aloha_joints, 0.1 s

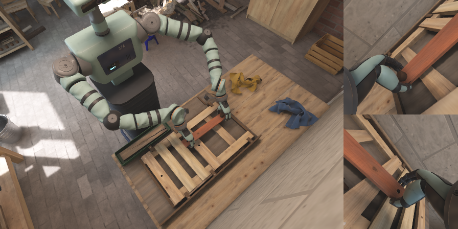R joints 71 11 -75 65 58 -88 103, 548 41 113, -1 -9 -100, 100 -4 -1, 39, tips 13 13 104, 20 65 106, 6 65 105. L joints 47 59 -62 83 63 -45 57, 558 305 86, -1 -10 -99, -100 4 0, 39, tips 13 -13 105, 20 -65 105, 6 -65 105. Torso joints 336. Base. Camera 823 -211 1085, -41 27 -87, 64 76 -7
[0.820, 1.036, -1.078, 1.455, 1.103, -0.783, 0.992, 0.49, 0.013, -0.013, 0.105, 0.020, -0.065, 0.105, 0.006, -0.065, 0.105, 1.240, 0.184, -1.312, 1.137, 1.013, -1.542, 1.802, 0.49, 0.013, 0.013, 0.104, 0.020, 0.065, 0.106, 0.006, 0.065, 0.105, 0.336, 0.000, 0.000, 0.000]

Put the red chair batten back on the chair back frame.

[0.843, 0.966, -1.075, 1.474, 1.032, -0.875, 1.105, 0.30, 0.014, -0.028, 0.102, 0.019, -0.058, 0.105, 0.005, -0.058, 0.103, 1.214, 0.302, -1.324, 1.240, 1.015, -1.504, 1.790, 0.30, 0.013, 0.027, 0.102, 0.019, 0.059, 0.105, 0.006, 0.059, 0.104, 0.336, 0.000, 0.000, 0.000]
